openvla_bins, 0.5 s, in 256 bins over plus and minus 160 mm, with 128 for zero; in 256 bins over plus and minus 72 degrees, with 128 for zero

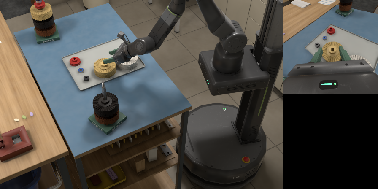R -159 -181 1941, -75 17 64, 37 -69 62, 56. Base. Camera 1428, -2 -67 -74

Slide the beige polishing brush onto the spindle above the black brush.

121 133 144 128 128 128 129 128 128 128
